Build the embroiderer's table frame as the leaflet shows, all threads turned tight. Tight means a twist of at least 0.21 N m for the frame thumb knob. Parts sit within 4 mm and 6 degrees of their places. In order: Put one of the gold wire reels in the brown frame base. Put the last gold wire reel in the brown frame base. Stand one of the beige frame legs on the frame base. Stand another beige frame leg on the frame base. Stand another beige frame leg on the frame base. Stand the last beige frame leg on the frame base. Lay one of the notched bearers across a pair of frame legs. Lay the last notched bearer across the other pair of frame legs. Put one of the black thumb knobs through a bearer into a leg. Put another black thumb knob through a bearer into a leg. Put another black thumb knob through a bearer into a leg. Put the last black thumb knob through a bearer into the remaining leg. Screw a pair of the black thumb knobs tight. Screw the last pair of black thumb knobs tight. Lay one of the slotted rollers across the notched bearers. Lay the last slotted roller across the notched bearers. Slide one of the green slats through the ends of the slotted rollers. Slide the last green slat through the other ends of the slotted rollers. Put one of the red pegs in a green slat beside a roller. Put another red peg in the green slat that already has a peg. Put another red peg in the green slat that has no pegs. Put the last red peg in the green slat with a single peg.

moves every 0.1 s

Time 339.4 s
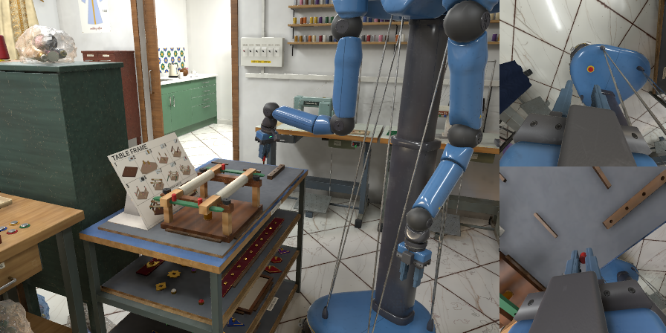C517 R509625680485597520579500562015e587576630 L630692532500600500440500580038e671572561

R478473446499484500500
R477474446499484500500
R477475445499484500500
R477477445499485500500
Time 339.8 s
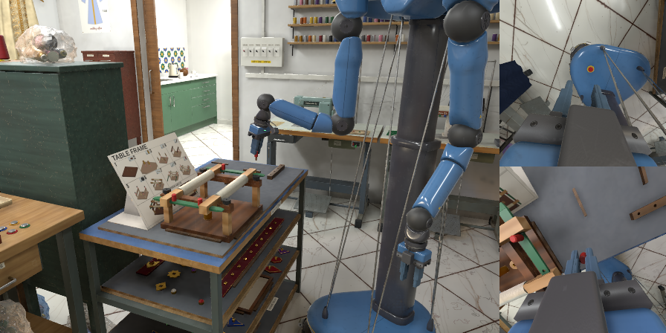C517 R499613655481597515562500579015e587576631 L630692532500600500440500580038e671572561

R478479447499485501500
R479484451500486501500
R482491457500487501500
R485501466500490501500
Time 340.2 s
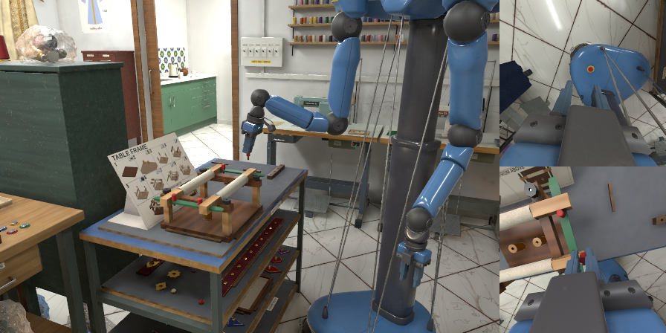C517 R490607635477597512545500590015e580576631 L630692532500600500440500580038e671572561

R490509475499493500500
R494512486499496500500
R497511495
R500507499
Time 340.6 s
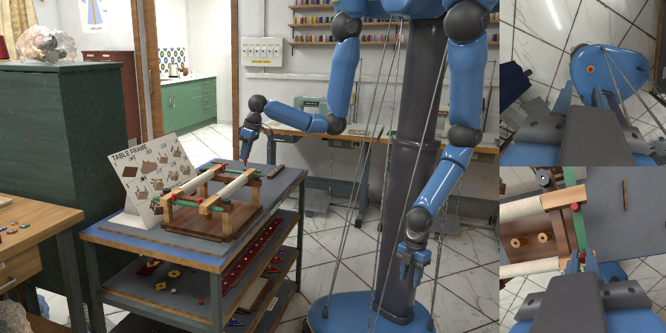C517 R488612630477597510540500592015e579576631 L630692532500600500440500580038e671572561

R500503500
hold
hold
hold
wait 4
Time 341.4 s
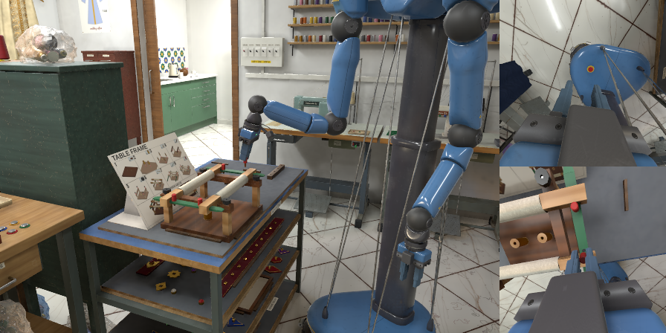C517 R488613630476597510540500592015e579576631 L630692532500600500440500580038e671572561

R500507500
R500513499501499501500
R500512499
R500509500
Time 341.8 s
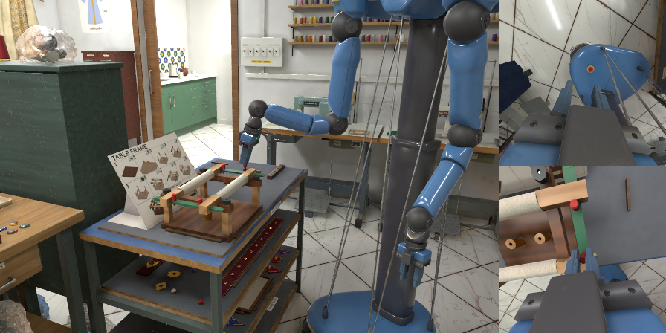C517 R488617630476596511539500592015e580576631 L630692532500600500440500580038e671572561

R500508500
R500508500
R501508500
R501508500
